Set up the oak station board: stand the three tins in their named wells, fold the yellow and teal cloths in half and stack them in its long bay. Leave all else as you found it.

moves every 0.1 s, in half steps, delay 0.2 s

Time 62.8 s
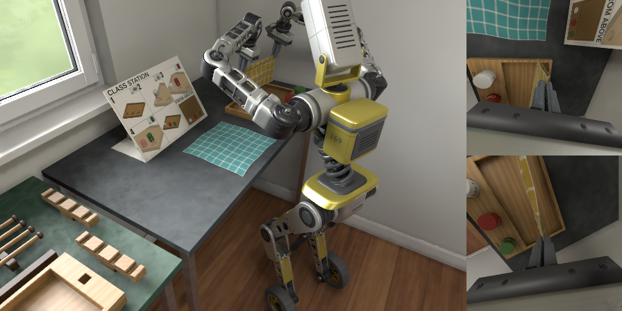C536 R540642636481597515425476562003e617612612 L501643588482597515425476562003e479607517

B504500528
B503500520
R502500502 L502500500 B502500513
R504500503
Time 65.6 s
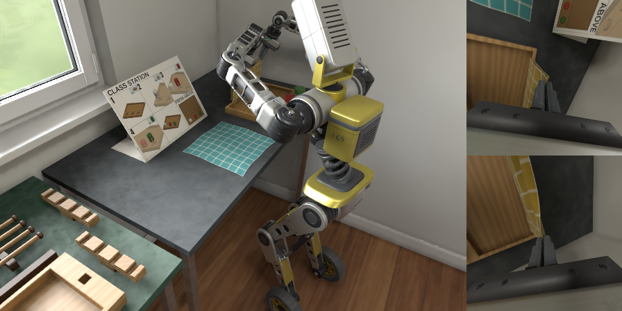C536 R529653660465591521422459547003e613622622 L497653607465591521421459546003e493611528

R515554495499500496500 L516554493499500496500
R530560486495500493500 L528560483497500493500
R544556477492500488500 L542556474494500491500
R549550472493500486500 L549552472491500486500
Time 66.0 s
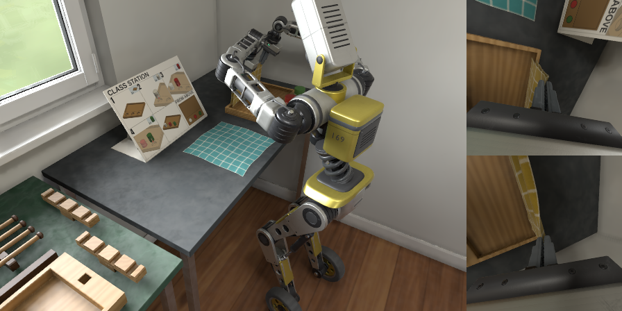C536 R530661659466592520421460547003e615625623 L499661607466592520421461547003e491615528

R551548470493500486500 L551550470491500486500
R551550470491500486500 L549548470491500486500
R551552472491500486500e529508498 L549548472491500486500
R547552471491500484500 L549552472491500484500
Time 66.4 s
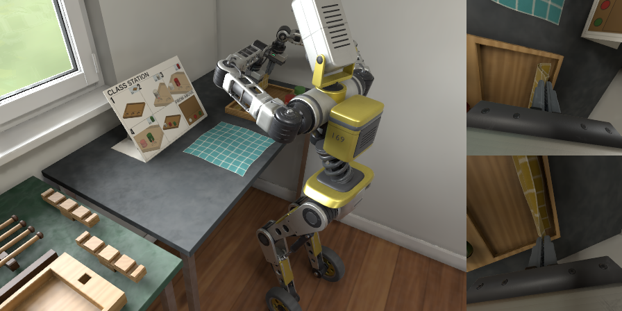C536 R540672653475595516418470549003e622629623 L509673601475596515418471549003e489620528

R547550473491500484500 L549552472491500484500
R547552473489500483500 L545552473491500484500
R544550475489500483500 L544550475491500484500
R533540480492500488500 L535540479492500488500
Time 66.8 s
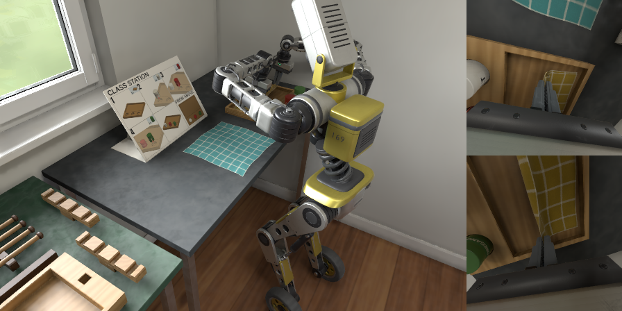C536 R551684647486599509415483550003e628631623 L519684594486599509415483550003e488626529

R523526487495500493500 L521526486494500491500
R514514493497500495500 L512514492
hold
L500502500
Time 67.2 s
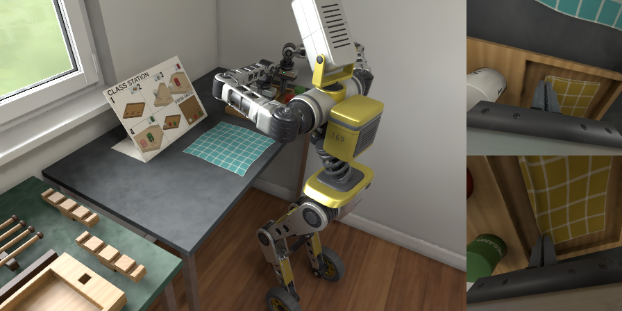C536 R558692643495600503414494551003e631634622 L527692590495600503414494551003e488632529

hold
hold
R500498500500500500516 L500498500500500500516
R500496500 L500496500
hold
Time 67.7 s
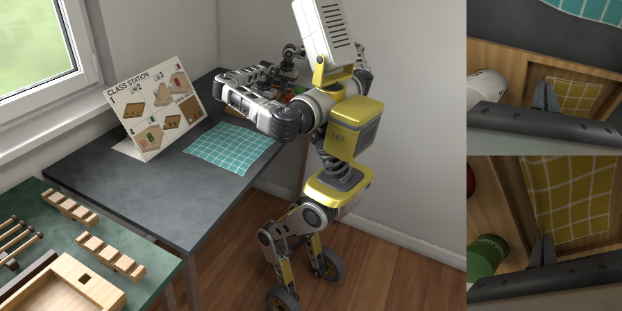C536 R559693642496600502414495551003e631634622 L527693590496600503414495551003e488632529

R498496500 L500496500
R498488500 L500488500
R498472498 L498472498
R494448491 L495446493
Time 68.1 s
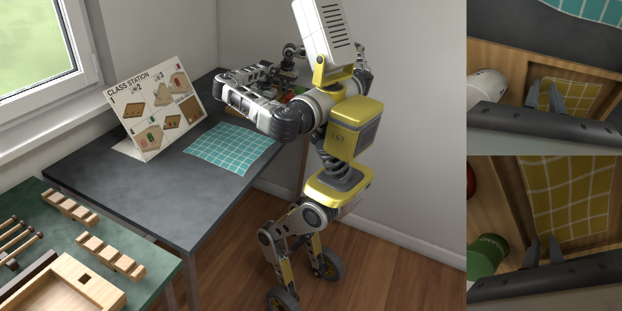C536 R559692642496600502414495551019e631634622 L527692590496600503414495551019e488632529

R488432479 L491426486500502500503
R473434455 L479424465
R459450432500502498503e465474503 L463434441498500500500
R450476418e456478503 L451466422
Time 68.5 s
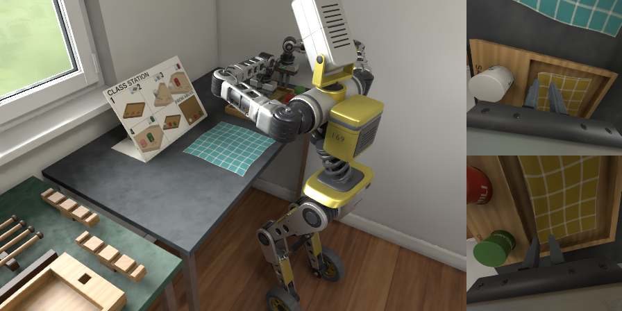C536 R557682640495600502414495551019e630631622 L526682588496600503414495551022e486626527

R447500411498502498500e450488504 L447496413498500498504
R448518409e446494503 L445514411
R446524409498502500504 L444518408496502497503
R447522411 L444520408
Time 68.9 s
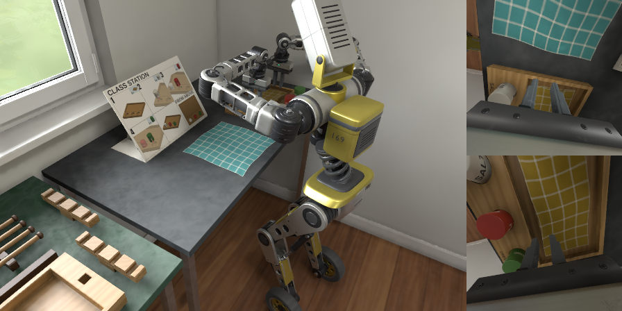C536 R547676624497600503415496552022e621627623 L517673573497600503414496551026e475623513

R445518411498500500504 L444520408
R445508411498498498500 L444520408e469512393
R446500409498496498504 L444520408498502500505e478512389
R446498409 L444518408496502497500
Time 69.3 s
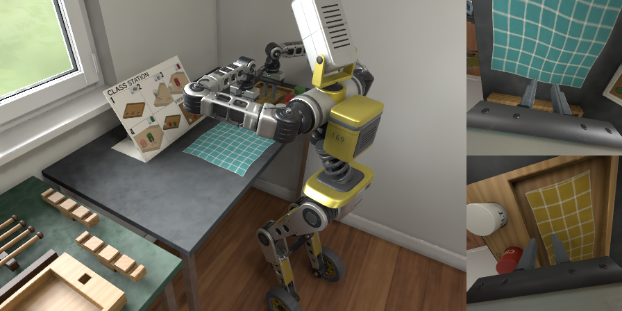C536 R535681604497600502415497553030e606627623 L505677553498600502415497552029e465626492

R446500409498498500500 L446518409
R446508409 L445518411
R447516411498502500504 L445518411498500500505
R449524412 L445522411498502500500
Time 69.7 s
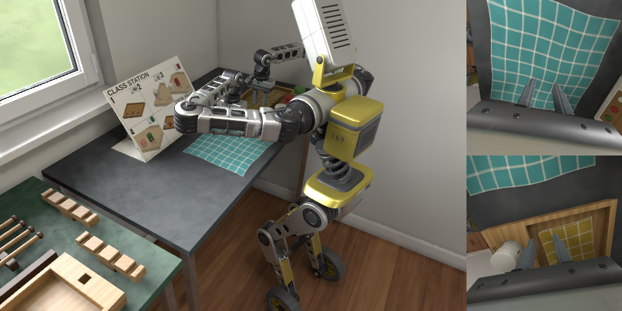C536 R523681584499600501414498551034e588625617 L492681533499600501415499553034e462630467

R450532416498502498500 L447528413498502500500
R458546430 L456542427
R468554446500502500500 L466552446498500500500
R483546472 L481546472
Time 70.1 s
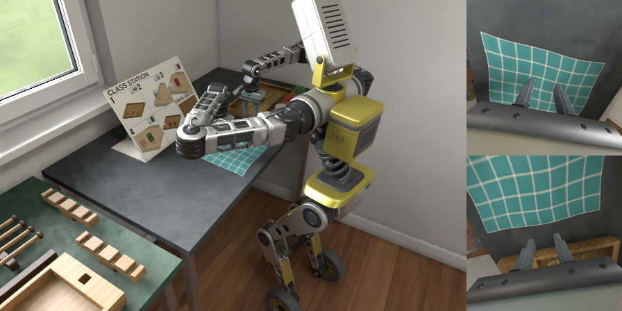C536 R512686565500600500415500552038e570627607 L480686514500600500416499554039e468635442

R494530489 L492530488
R498516500 L498516498500500500500
R500508500e500498500 L500506500
Re500496500 L500502502
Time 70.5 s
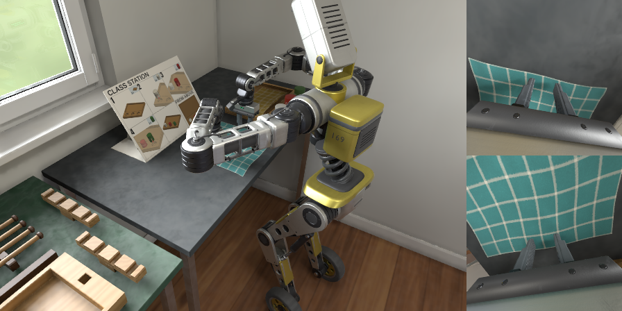C536 R508695557501600501415500553038e563632602 L475695506500600500416500554039e472637434

hold
hold
hold
R504502503 L502502500
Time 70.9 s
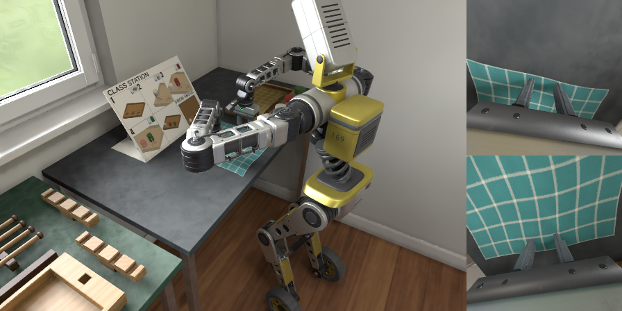C536 R507696557500600501415500553038e563632602 L475696506500600500416500554039e472637434

R509504506 L507504504500498500500
R511504508 L511506504
R507506506 L507508504
R504506503 L504508501
R502506500 L502508500
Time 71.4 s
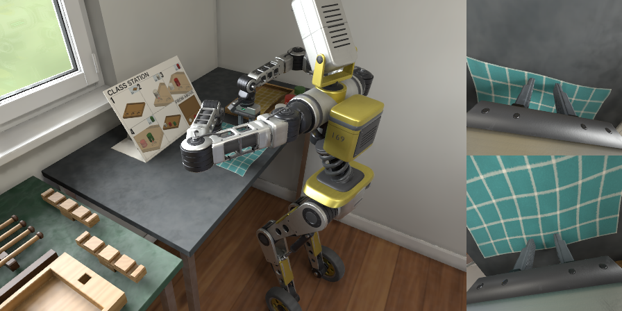C536 R509697558500600500415500553038e564632603 L477697507500600500415500553039e471637435

R500506500 L500508500
R498508500
R498510500
hold
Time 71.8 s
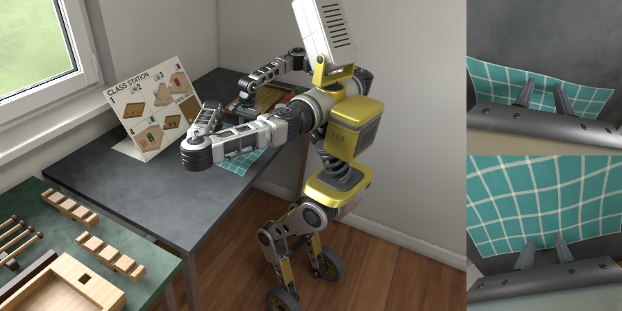C536 R509698558500600501415500553038e565633604 L477698507500600500415500553039e471638435

R500508500498500500500
hold
hold
R498506500
hold
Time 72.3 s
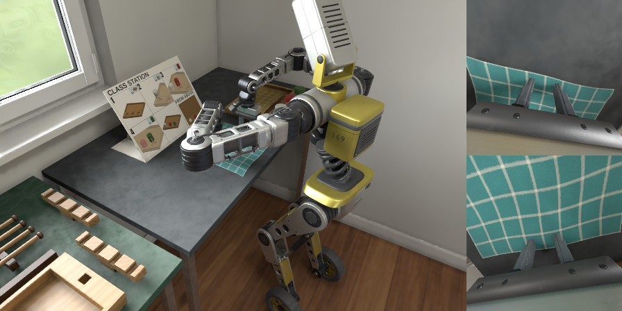C536 R509698558500600500415500553038e565633604 L477698507500600500415500553039e471638435

hold
R500506502500500500490 L500508498500500498490
R500508502500500500490 L500508498500500498490
R500506502500500500490 L500508498500498500490
R502506502498500500490 L498508498500498500490
R500508502498500500490 L498506498500500498490
R500508502500500500490 L498508498500500498490
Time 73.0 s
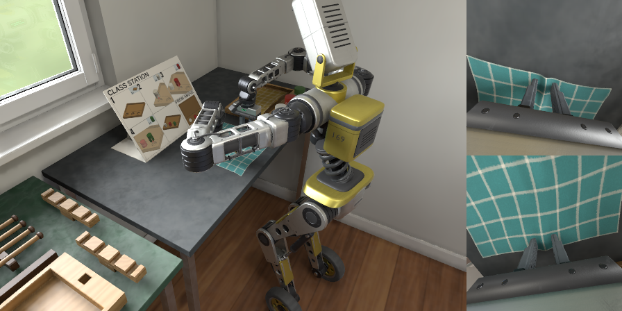C536 R509698559500600500415500553025e565633604 L477698507500600500415500553027e471638435

R500508502500500500492 L498508498500500500491
R502508500500500498495 L498508498498500500494
hold
hold
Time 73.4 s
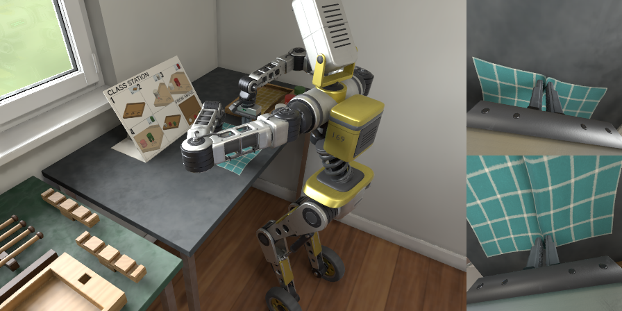C536 R509698559499600500415499553008e565633604 L477698507500600501415500553009e472638434

R500496502500500500500 L498496498500500500500
R500480502 L498480498502500502500
R500450502502500502500 L498450500501500504495
R502424500503500505500 L500426500503500505500
